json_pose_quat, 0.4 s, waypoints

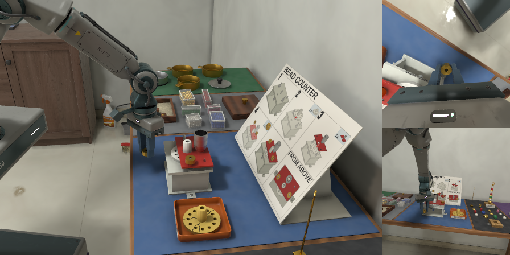R 580 15 68, 0 0 -100, -78 62 0, 26. Camera 799 -837 636, -9 87 -49, 99 12 2
{"arm": {"position": [0.580, 0.015, 0.068], "rotation": [0.002, -0.434, 0.901, 0.001], "gripper": 0.026}}

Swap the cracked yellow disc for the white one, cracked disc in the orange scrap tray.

{"arm": {"position": [0.594, 0.021, 0.116], "rotation": [-0.001, -0.772, 0.636, -0.001], "gripper": 0.015}}
